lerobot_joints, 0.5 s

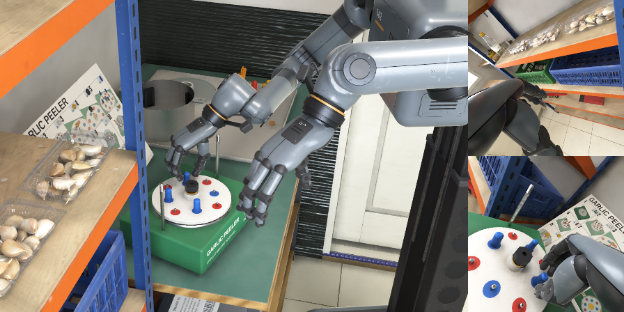R joints 26 31 -53 108 7 -67 50, 552 -20 123, 9 2 -100, 95 30 9, 24, tips 17 27 123, 25 68 125, 6 66 125, -13 41 63. L joints 65 134 -65 123 -88 55 -134, 428 431 384, 0 -1 -100, -87 -50 1, 96, tips 17 13 122, 29 -106 123, 6 -107 125, -18 -107 121. Torso joints 742. Base. Camera 593 1201 958, -10 -83 -54, -99 10 3
{"right_j1.pos": 26.0, "right_j2.pos": 30.6, "right_j3.pos": -53.1, "right_j4.pos": 108.0, "right_j5.pos": 7.5, "right_j6.pos": -67.2, "right_j7.pos": 49.9, "right_grip.pos": 25, "right_thumb_x.pos": 16.6, "right_thumb_y.pos": 26.8, "right_thumb_z.pos": 123.4, "right_index_x.pos": 25.4, "right_index_y.pos": 67.7, "right_index_z.pos": 124.6, "right_middle_x.pos": 5.6, "right_middle_y.pos": 66.3, "right_middle_z.pos": 124.8, "right_ring_x.pos": -13.2, "right_ring_y.pos": 40.7, "right_ring_z.pos": 63.1, "left_j1.pos": 64.7, "left_j2.pos": 133.9, "left_j3.pos": -65.1, "left_j4.pos": 122.8, "left_j5.pos": -87.9, "left_j6.pos": 55.3, "left_j7.pos": -134.1, "left_grip.pos": 100, "left_thumb_x.pos": 16.9, "left_thumb_y.pos": 12.6, "left_thumb_z.pos": 122.0, "left_index_x.pos": 29.1, "left_index_y.pos": -106.0, "left_index_z.pos": 123.5, "left_middle_x.pos": 5.6, "left_middle_y.pos": -106.9, "left_middle_z.pos": 124.6, "left_ring_x.pos": -18.0, "left_ring_y.pos": -107.0, "left_ring_z.pos": 121.0, "t1.pos": 742.3, "forward.pos": 0.0, "left.pos": 0.0, "turn_left.pos": 0.0}

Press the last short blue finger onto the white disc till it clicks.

{"right_j1.pos": 27.1, "right_j2.pos": 31.1, "right_j3.pos": -51.1, "right_j4.pos": 111.6, "right_j5.pos": 9.4, "right_j6.pos": -71.8, "right_j7.pos": 49.5, "right_grip.pos": 24, "right_thumb_x.pos": 16.7, "right_thumb_y.pos": 26.9, "right_thumb_z.pos": 123.4, "right_index_x.pos": 25.4, "right_index_y.pos": 67.1, "right_index_z.pos": 124.6, "right_middle_x.pos": 5.6, "right_middle_y.pos": 66.6, "right_middle_z.pos": 124.8, "right_ring_x.pos": -13.3, "right_ring_y.pos": 40.3, "right_ring_z.pos": 66.2, "left_j1.pos": 64.7, "left_j2.pos": 134.0, "left_j3.pos": -65.1, "left_j4.pos": 122.8, "left_j5.pos": -87.9, "left_j6.pos": 55.3, "left_j7.pos": -134.1, "left_grip.pos": 100, "left_thumb_x.pos": 16.8, "left_thumb_y.pos": 12.6, "left_thumb_z.pos": 122.0, "left_index_x.pos": 29.1, "left_index_y.pos": -106.0, "left_index_z.pos": 123.5, "left_middle_x.pos": 5.6, "left_middle_y.pos": -106.9, "left_middle_z.pos": 124.6, "left_ring_x.pos": -18.0, "left_ring_y.pos": -107.0, "left_ring_z.pos": 121.0, "t1.pos": 742.3, "forward.pos": 0.0, "left.pos": -0.1, "turn_left.pos": 0.0}
